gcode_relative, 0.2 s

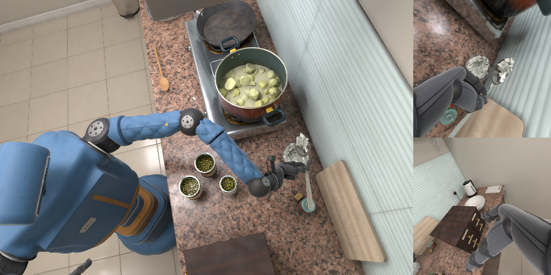R 385 -79 410, 38 71 -60, 77 -60 -22, 96, tips 17 -13 122, 29 106 124, 6 107 125, -18 107 121. L 705 541 159, 79 59 -17, 41 -31 85, 0, tips 18 -42 122, 24 -56 124, 6 -52 123, -14 -43 56. Camera 633 228 1096, -30 23 -93, 83 54 -13

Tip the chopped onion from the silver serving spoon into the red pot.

T2 G91 G1 X-3.9 Y-5.2 Z18.0 A2.8 B0.8 C-0.3 S0.0
